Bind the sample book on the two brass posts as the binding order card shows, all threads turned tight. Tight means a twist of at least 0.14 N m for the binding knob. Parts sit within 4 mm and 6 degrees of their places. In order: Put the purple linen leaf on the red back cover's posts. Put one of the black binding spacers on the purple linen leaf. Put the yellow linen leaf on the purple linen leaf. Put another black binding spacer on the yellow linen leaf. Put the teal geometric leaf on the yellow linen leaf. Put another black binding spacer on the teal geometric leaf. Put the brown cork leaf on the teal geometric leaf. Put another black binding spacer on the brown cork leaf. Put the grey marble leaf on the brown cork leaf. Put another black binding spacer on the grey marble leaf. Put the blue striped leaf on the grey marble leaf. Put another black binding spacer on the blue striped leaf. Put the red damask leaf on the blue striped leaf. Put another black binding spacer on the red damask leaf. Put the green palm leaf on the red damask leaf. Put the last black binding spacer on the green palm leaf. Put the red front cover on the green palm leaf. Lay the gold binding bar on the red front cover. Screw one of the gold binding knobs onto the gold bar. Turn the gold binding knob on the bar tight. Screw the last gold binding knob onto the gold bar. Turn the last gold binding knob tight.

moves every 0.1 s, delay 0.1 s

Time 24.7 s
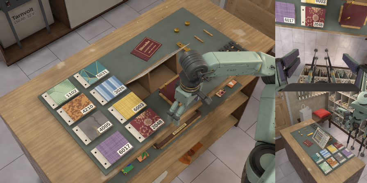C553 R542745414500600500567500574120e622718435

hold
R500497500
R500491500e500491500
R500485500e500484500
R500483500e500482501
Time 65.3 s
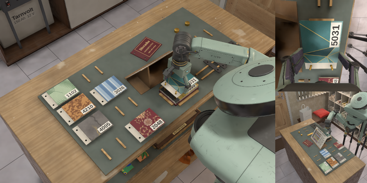C553 R541782472500600500566500425099e627735447

R500515499
R500507499500500500510
R500503500500500500509
hold
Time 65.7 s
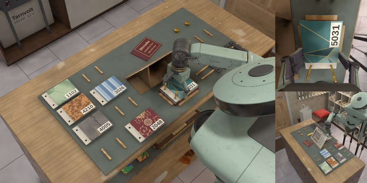C553 R541789472500600500566500425099e628739447

hold
hold
hold
hold
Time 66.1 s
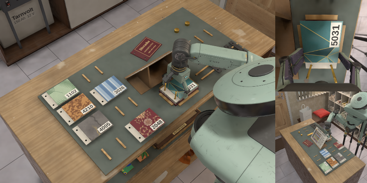C553 R541790472500600500566500425108e628739448

hold
hold
R504494503
R509488509
R521486519
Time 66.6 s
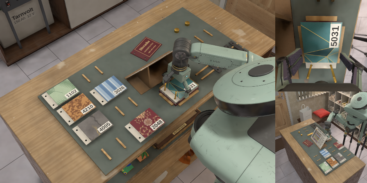C553 R542788473500600500566500425108e628739447

R531488528
R539493533e515495480
R541497534e513487478
R542500534e511493482
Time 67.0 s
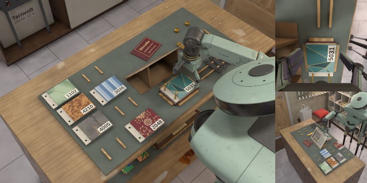C553 R555784484500600499566500425108e632738442

R542501535
R543502535
R542502534
R541504533
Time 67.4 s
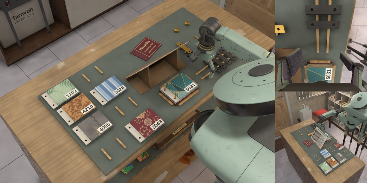C553 R573785498499600499566500425108e636738436

R538506531
R529510523
R517511514
R507508507
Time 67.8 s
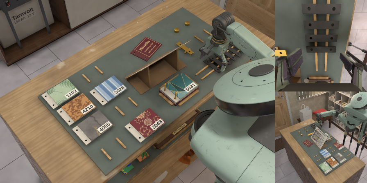C553 R587788509499600499566500425108e637741436

hold
hold
hold
hold
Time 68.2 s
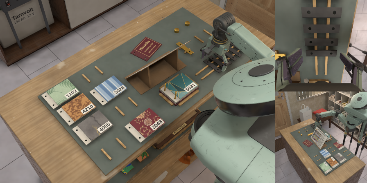C553 R588789510500600500566500425108e637742436

R499506499501500500500
R498511498
R499512498
R500507499500500500482
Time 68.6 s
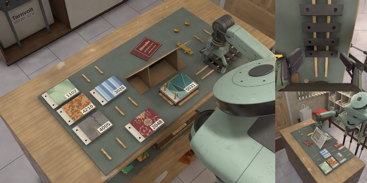C553 R587792510500600501566500425108e638743435

R500503500
hold
hold
R500499500
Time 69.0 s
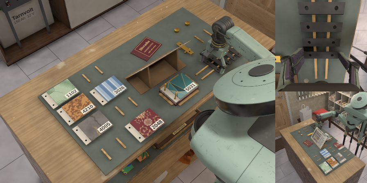C553 R588793510500600501566500425100e638744435

hold
hold
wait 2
R499492499
R497483497
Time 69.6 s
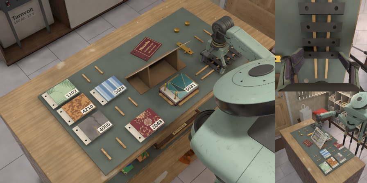C553 R587792509500600500566500425099e638744435

R487474490
R476474480
R465478471
R460485466
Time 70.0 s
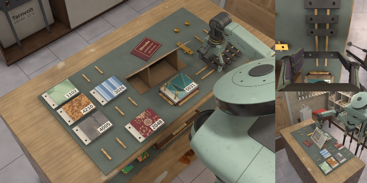C553 R581783504500600501566501425099e637739435

R458489465
R457490465
R458490465
R457490464
